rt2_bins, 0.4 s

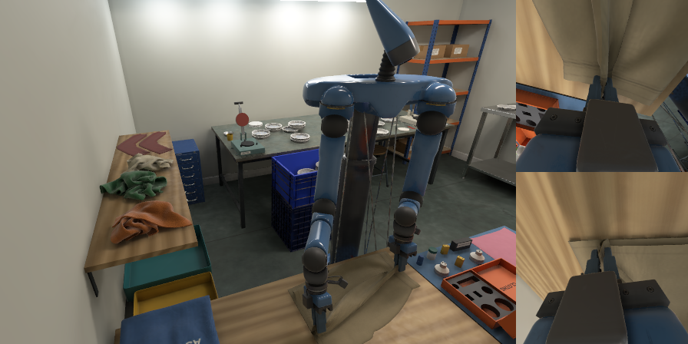R 652 -394 835, 34 5 -94, -90 -27 -34, 11. L 425 -9 835, 14 4 -99, -95 -29 -14, 9. Base. Camera 1238 -614 1676, -90 5 -44, 6 100 -2

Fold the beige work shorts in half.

0 129 128 127 128 128 128 207 129 128 128 128 128 128 189 128 128 128
